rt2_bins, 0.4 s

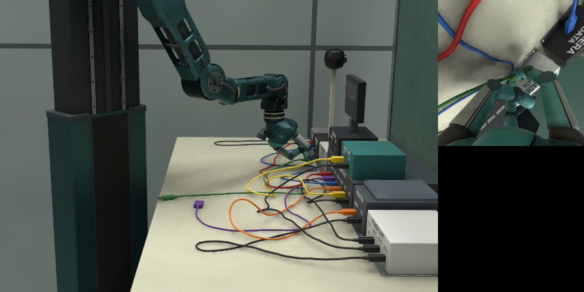R 153 526 24, 38 56 -74, 40 62 67, 25, tips 0 30 107, 14 8 151, -14 8 151. Base. Camera 1223 -898 480, -69 69 -23, 70 71 1

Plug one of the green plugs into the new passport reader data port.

0 125 131 129 124 128 93 238 128 128 128 128 128 128 128 128 128 128 128 128
